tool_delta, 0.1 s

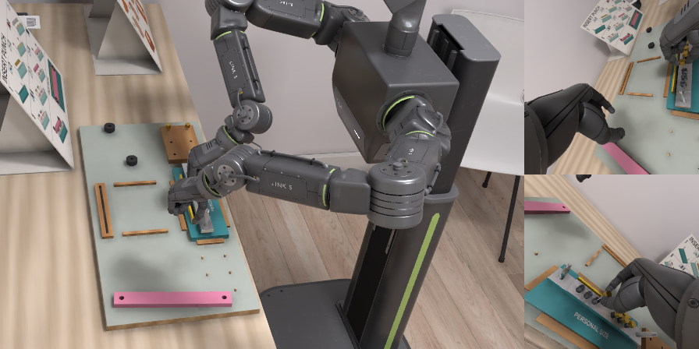R 12 1111 1331, -3 100 -1, -97 -3 -26, 2, tips 13 28 104, 14 49 106, 5 37 59, -8 34 52, -18 33 48. L -12 1035 1143, -1 100 0, 91 1 -42, 18, tips 12 -18 104, 13 -60 106, 6 -37 62, -9 -34 55, -18 -33 50. Base. Camera 1208, 8 62 78, 99 -14 0

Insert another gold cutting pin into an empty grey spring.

R500500510500500500498t500503499i500496499m500500500r500500500l500500500 L500500500500500500501t500500500i500500500m500500500l501500500
